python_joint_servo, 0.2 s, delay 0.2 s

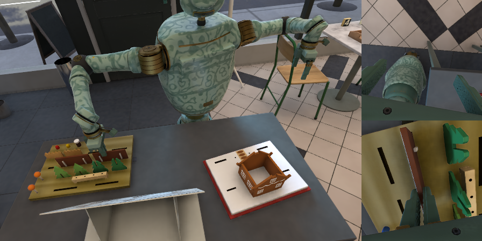R joints 101 126 -109 120 107 -91 -48, 191 -562 60, 0 -1 -100, 94 -34 0, 7. L joints 139 103 -113 132 147 -137 145, 298 433 200, 0 0 -100, 88 -48 0, 110. Torso joints 297. Base. Camera 869 -467 763, -67 28 -69, 45 89 -7
right.servo_j([1.771, 2.198, -1.898, 2.096, 1.864, -1.589, -0.833])
right.gripper.move(0.007)
left.servo_j([2.420, 1.796, -1.976, 2.303, 2.558, -2.394, 2.526])
left.gripper.move(0.110)
torso.move(0.297)
base.move(0.000, 0.000, 0.000)

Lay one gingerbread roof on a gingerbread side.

right.servo_j([1.684, 2.191, -1.713, 2.161, 2.010, -1.683, -0.697])
left.servo_j([2.419, 1.795, -1.972, 2.303, 2.563, -2.397, 2.529])
